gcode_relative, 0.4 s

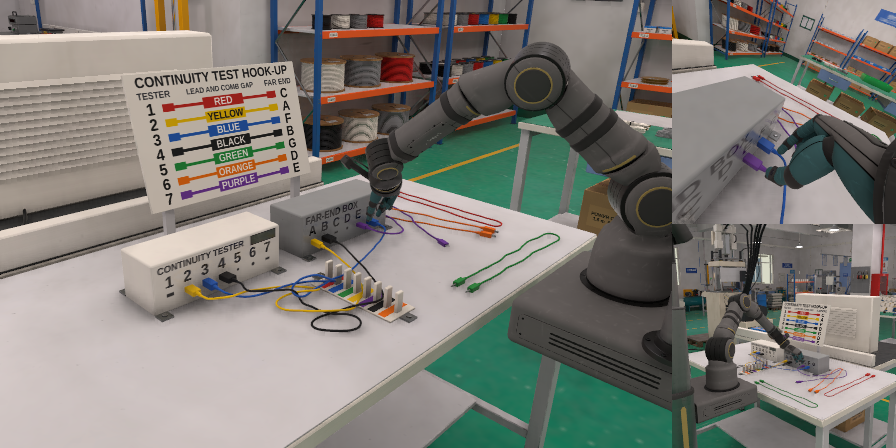R 578 43 67, 41 2 -91, 7 -100 1, 12, tips 12 22 105, 13 56 106, 6 36 59. Base. Camera -180 994 525, 63 -68 -37, -73 -69 3

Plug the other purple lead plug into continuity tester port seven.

G91 G1 X-15.2 Y-16.7 Z0.0 A0.3 B0.0 C22.1 S12.2
M100 (middle) 0.3 -0.4 1.5
M100 (base) -0.3 -0.1 0.0
